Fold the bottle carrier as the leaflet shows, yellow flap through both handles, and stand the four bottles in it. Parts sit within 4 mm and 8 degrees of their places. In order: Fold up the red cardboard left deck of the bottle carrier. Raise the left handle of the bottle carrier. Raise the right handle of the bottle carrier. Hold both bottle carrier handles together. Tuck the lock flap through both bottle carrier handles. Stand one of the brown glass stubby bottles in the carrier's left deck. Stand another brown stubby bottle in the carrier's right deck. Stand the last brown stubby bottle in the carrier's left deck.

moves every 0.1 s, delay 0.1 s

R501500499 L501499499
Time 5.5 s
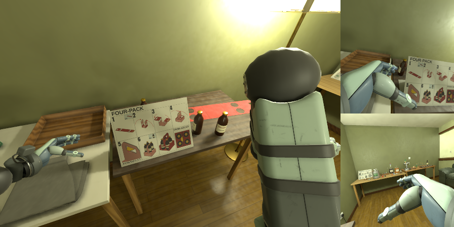C539 R621591325545544577589474463081t513490603i518589604m503590605r489590602e542524295 L421598324573549547556496417081t513510603i518411604m503411605r489410602e379553215 E480538

R501497499 L501496499
R501490499e499490499 L501489499e500490501
R501481499e499482499 L501481499e500482501
R501475499e500476498 L501475499e500477501
R501475499e500475497 L501475499e501477501
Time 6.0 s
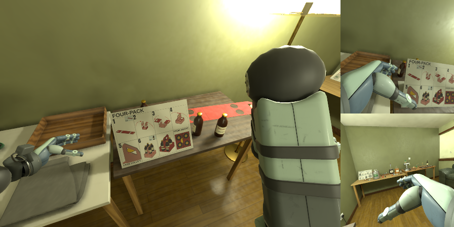C539 R621590325545544577589474463081t513490603i518589604m503590605r489590602e542522294 L421597324573549547556496417081t513510603i518411604m503411605r489410602e380553215 E480538

R501478499e499479501 L500478499e500478501
R501486499e498487508 L500486499e500482503
Re499496508
hold
L501500499
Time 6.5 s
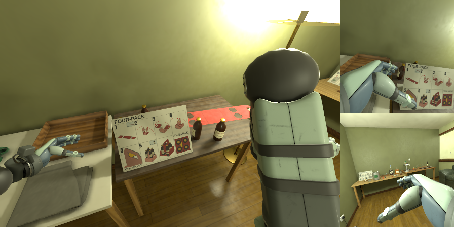C539 R621591325545544577589474463081t513490603i518589604m503590605r489590602e542524295 L421598324573549547556495417081t513510603i518411604m503411605r489410602e379554215 E480538

hold
hold
hold
R499502501499499500500
R497507504497498501500
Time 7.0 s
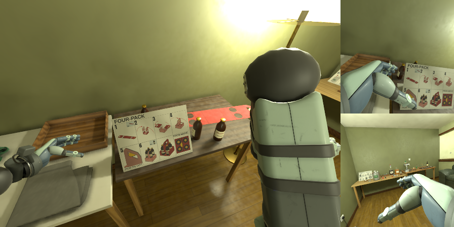C539 R621591325545544577589474463081t513490603i518589604m503590605r489590602e542524295 L421598324573549547556496417081t513510603i518411604m503411605r489410602e379554215 E480538

R494513508495497502500e506501501
R491518512492495503500e510502501
R488524516490493503500e511501503
R484528519488491504500e513503504
R478533522486488504500e516503504
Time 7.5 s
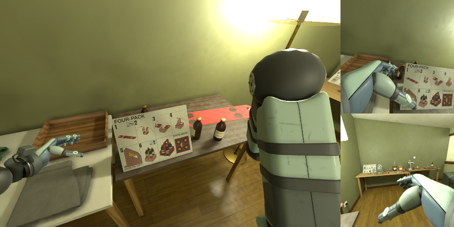C539 R614602332535558574594473477081t513490603i518589604m503590605r489590602e546525297 L421598324573549547556496417081t513510603i518411604m503411605r489410602e379554215 E480538

R471535525485486504500e518504504
R465536528485484505500e520505504
R459534530485482505500e523505504
R453532531486480505500e525506504
R447528531487478505500e526507503
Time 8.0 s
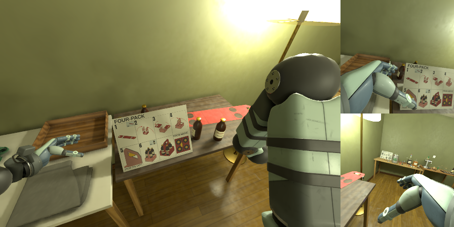C539 R594621347509578562597479512081t513490603i518589604m503590605r489590602e557527299 L421598324573549547556496417081t513510603i518411604m503411605r489410602e379554215 E480538

R440521532489475505500e527508501
R423512536493472511500e529507499
R397500536498467520500e531506496
R390491525500463521500e530508496
R410493506500464511500e529515500
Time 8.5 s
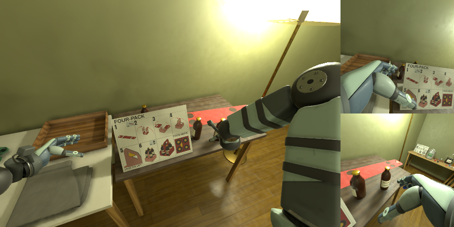C539 R548626364461580546579503562081t513490603i518589604m503590605r489590602e571531298 L421598324573549547556496417081t513510603i518411604m503411605r489410602e379554215 E480538

R437502490499467501500e529521504
R454507482500469496500e529525506
R462505481502470494500e527526505
R468500483505472493500e526526503
R473496485507474493500e525526500
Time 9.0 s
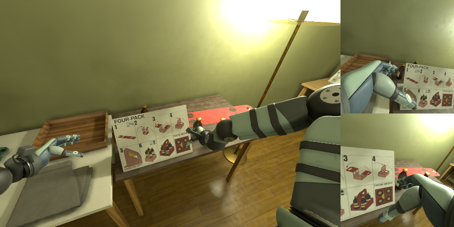C539 R521627357448583521535498594081t513490603i518589604m503590605r489590602e585542300 L421598324573549547556496417081t513510603i518411604m503411605r489410602e379554215 E480538

R479493487509476493500e524525498
R484492488511479492500e522526498
R489491491512481492500e520525497
R493490494512484492500e519523495
R496489496513486492500e517521494
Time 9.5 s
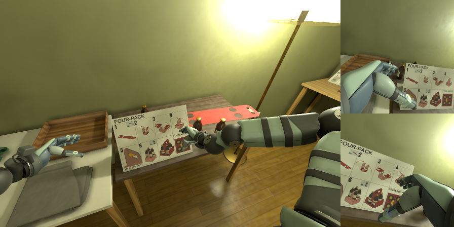C539 R514623352453586519498477597081t513490603i518589604m503590605r489590602e597555298 L421598324573549547556496417081t513510603i518411604m503411605r489410602e379554215 E480538

R499489496513488492500e514519494
R501488498512490492500e514517493
R503489499511492493500e512515493
R504490500510493493500e509512494
R504492500509495494500e508510494
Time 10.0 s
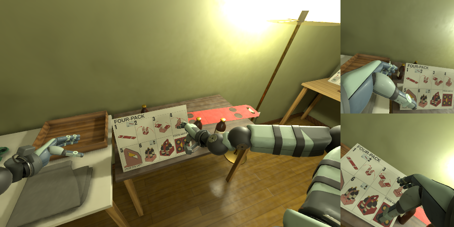C539 R514618352461587530477460589081t513490603i518589604m503590605r489590602e604563294 L421598324573549547556496417081t513510603i518411604m503411605r489410602e379554215 E480538

R504492500508496495500e506510496
R503494500506497496500
R503496500504498498500
R502497500502499499500
R501498499
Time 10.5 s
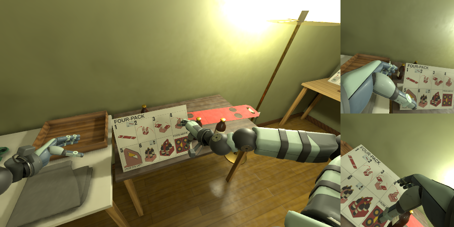C539 R516615353465586536470453583081t513490603i518589604m503590605r489590602e606567292 L421598324573549547556496417081t513510603i518411604m503411605r489410602e379554215 E480538

hold
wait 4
R501499498
hold
hold
hold
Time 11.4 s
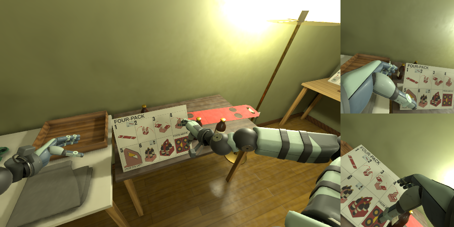C539 R516615352465586536470453583081t513490603i518589604m503590605r489590602e607567292 L421598324573549547556496417081t513510603i518411604m503411605r489410602e379554215 E480538

Rm500498500
Ri498500500m500484499r500491501
Ri496500500m500463488r500464495
Ri496500500m501454468r502447473
Ri497500500m502466464r502458456
Rm501485474r502482464
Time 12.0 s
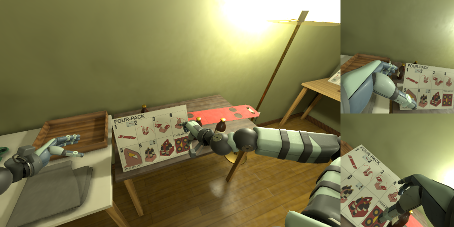C539 R516615352465586536470453583062t513490603i514589604m504540577r491536577e607567292 L421598324573549547556496417081t513510603i518411604m503411605r489410602e379554215 E480538

Rr501497482
Rm500499494r500499494
Rm500500496r500500496
E510510
E533532
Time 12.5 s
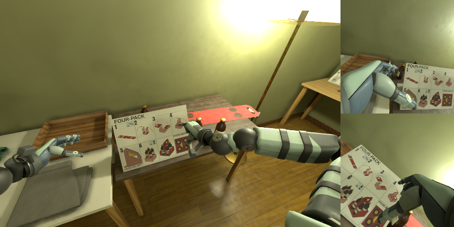C539 R517615352465586536471453583061t513489603i513589604m505537563r491534556e607566291 L422598324573549547556496417081t513510603i518411604m503411605r489410602e379553216 E481539

Rr500500499 E560558
E575572
E568565
hold
hold
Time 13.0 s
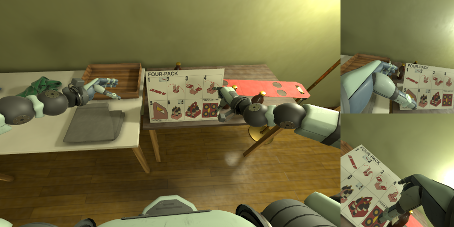C555 R553608345477586545496453588061t513489603i513589604m505537563r491534555e621560261 L454591346584549524529496405081t513510603i518411604m503411605r489410602e382547255 E497555

hold
hold
hold
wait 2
B501499500
B503496499
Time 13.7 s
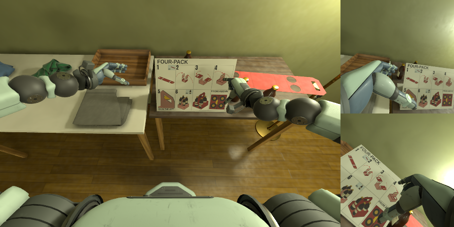C558 R558607344479586546500453588061t513489603i513589604m505537563r491534555e623559256 L459590349585549520525496403081t513510603i518411604m503411605r489410602e383546261 E500557

R500499499 B506491499
B510485498
B515479498
B519473497
B522468496
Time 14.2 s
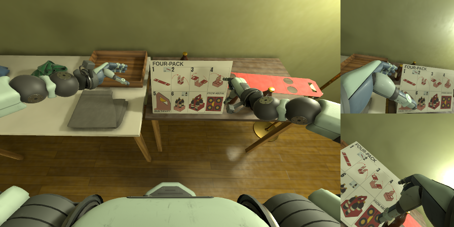C558 R558607344479586546500453588061t513489603i513589604m505537563r491534555e623559257 L459590349585549520525496403081t513510603i518411604m503411605r489410602e384546262 E500557

B525464495
B528459494
B531455494
B534451494
B536448494
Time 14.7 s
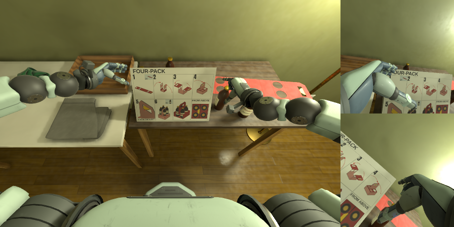C558 R558607344479586546500453588061t513489603i513589604m505537563r491534555e621559255 L459590349585549520525496403081t513510603i518411604m503411605r489410602e381546259 E500557

B538445493
B539442492
B541440492
B542439492
B543439492
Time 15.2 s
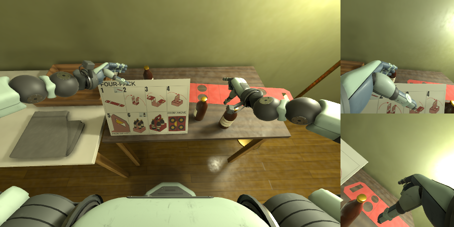C558 R558607344479586546500453588061t513489603i513589604m505537563r491534555e623559256 L459590349585549520525496403081t513510603i518411604m503411605r489410602e383546261 E500557

B543438492
B543438493
B542438493
B541440492
B540442492
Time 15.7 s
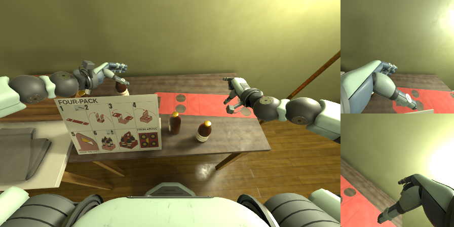C558 R558607343479586546500453588061t513489603i513589604m505537563r491534555e619559254 L459590349585549520525496403081t513510603i518411604m503411605r489410602e380546258 E500557

B539444493
B537447494
B534450494
B532454494
B529458494
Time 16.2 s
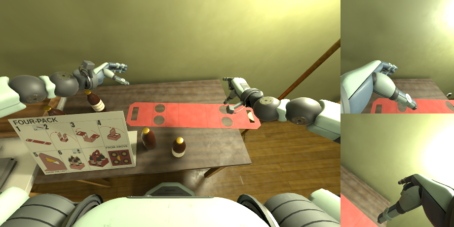C558 R558607343479586546500453588061t513489603i513589604m505537563r491534555e620559254 L459590349585549520525495403081t513510603i518411604m503411605r489410602e380546258 E500557

B526463495
B522467496
B519472497
B516478497
B512484498
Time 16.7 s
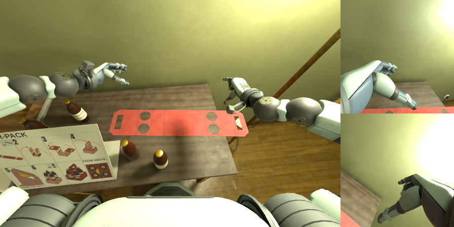C558 R558607343479586546500453588061t513489603i513589604m505537563r491534555e622559255 L459590349585550520525496403081t513510603i518411604m503411605r489410602e382546260 E500557

B508489498
B504494499
hold
hold
hold
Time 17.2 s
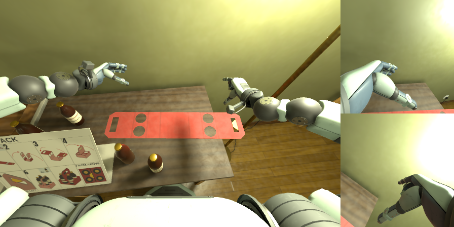C558 R558607343479586546500453588061t513489603i513589604m505537563r491534555e623559256 L459590349585549520525496403081t513510603i518411604m503411605r489410602e383546260 E500557

hold
hold
hold
hold
hold
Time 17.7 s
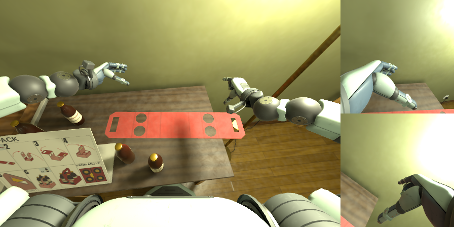C558 R558607343479586546500453588061t513489603i513589604m505537563r491534555e623559256 L459590349585549520525496403081t513510603i518411604m503411605r489410602e383546261 E500557

hold
hold
hold
Le496511501
Le493519500
Le494521501
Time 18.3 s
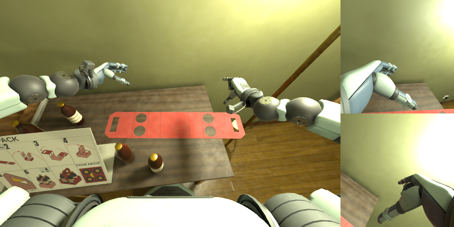C558 R558607344479586546500453588061t513489603i513589604m505537563r491534555e623559256 L459590349585549520525496403081t513510603i518411604m503411605r489410602e381550261 E500557

Le495520501
Le496519502
L500500499e497517502
Le498517503
Le498515502
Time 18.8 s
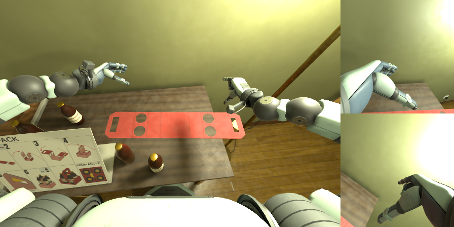C558 R558607344479586546500453588061t513489603i513589604m505537563r491534555e623559256 L459590349585549520525496403081t513510603i518411604m503411605r489410602e379558261 E500557

Le498513501
Le499513502
Le500512503
Le500513503
Le500514503
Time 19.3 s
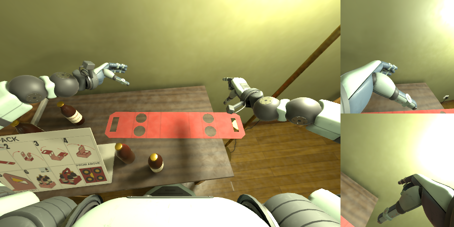C558 R558607344479586546500453588061t513489603i513589604m505537563r491534555e623559256 L459590349585549520525496403081t513510603i518411604m503411605r489410602e379566261 E500557

Le500513503
Le500512504
Re500499501 Le501513504
Re500499500 Le502514504
R497500499t500503501i500498501 L499499499501501501500t500498501i500502501m500503500r500503500e501512502
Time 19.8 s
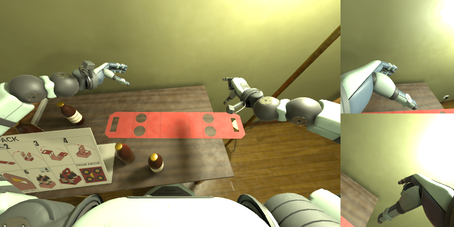C558 R558607343479586546500453588061t513489603i513589604m505537563r491534555e623559256 L459590349585549520525496403081t513510603i518411604m503411605r489410602e379572262 E500557

R490503499499500500500t500506501i500494501 L497499499504504501500t500494501i500506501m500506500r500506500e499509497
R479507499497500499500t500508500i500491499 L494498499509507501500t500491501i500509501m500509500r500509500
R463512498495501498500t500509495i500490494 L488497499515512502500t500490500i500510500m500510500r500510500
R451516498493501498500t500510490i500491489 L483497500520516504500t500490500i500510500m500511500r500511500
R445519498492501498500t500510488i500492488e437467563 L480496500523518504500t500492501i500504500m500502500r500506500
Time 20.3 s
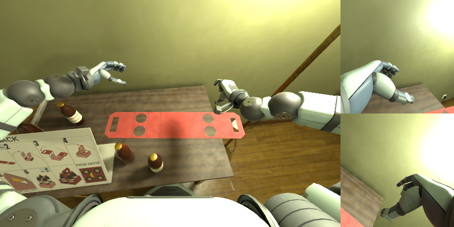C558 R544613343481590540500459591040t513502600i513574599m505537563r491534555e610548273 L454589349586549516509516402062t513498604i518424605m503423605r490423602e377576257 E500557

R444519498492501497500t500509491i500493493e426475559 L480496500524519504500t500499500i500501500m500501500r500501500
R443519498492501498500t499506499i500495500m500500499r500500499 L481495500524519504500t500498500i500502500m500502500r500501500
R443519498492501498500t500499500i500501499m501500500r501500500 L482494499524519505500t500487499i500507500m500505500
R444520497492501498500t500501498i500499498r500500501 L483495499524519505500t500501500i500500499m500501500r500501500
R444519497492501498500t501506498i501495498m500500499r500500499 L484495499524519504500t500502500i500499500m500501500r500501500
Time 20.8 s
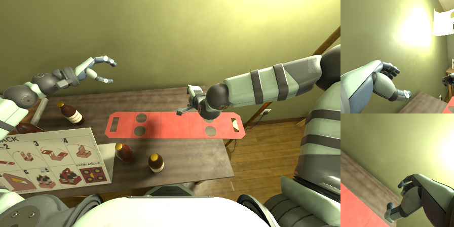C558 R515623342485595527500473596030t513510593i513568592m506537562r492534555e572540297 L445587349586551508475555420048t513489605i518430605m503427605r490426602e378578257 E500557

R444519498492501498500t500499499i500502499m499500500r499500500e437514516 L484495499524519504500
R444520498493501498500t500500499i500500499e441519511 L484494499524519504500
R445520498493501498500i500501500m500500501r500500501e444521506 L484494499524519505500
R445520498492501498500t500501499i500499500e446522501 L484494499523519505500
R445519498492501498500e447524497 L484494499523520505500
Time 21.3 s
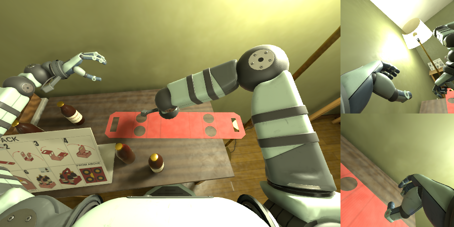C558 R485634341490599513501487599027t513512591i513567591m505537563r491534556e542549302 L435585350583555502449578463054t513494605i518427605m503427605r490427602e383578268 E500557

R446520497493500498500 L484494499523519504500
R448520498493500498500e452530489 L485494498523518504500
R455523499494501499500e459542490 L487496498519516504500
R467528499496501500500e474552494 L491496498514512504500
R482534499498500500500e490558497 L496497498508507502500
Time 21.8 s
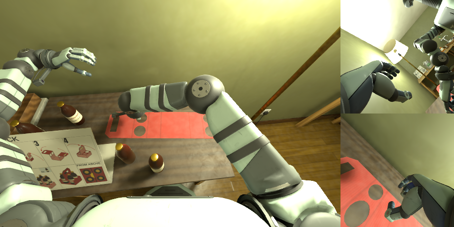C558 R460647340493600500502500600027t513512590i513567591m505537563r492534556e520568298 L427584350580560499440580509054t513494605i518427605m503427605r490427602e393572282 E500557

R496537500e498550497
R502535500e498537495
R502525499e500525496 L502498497500500500500
R501515498 L501499497
hold
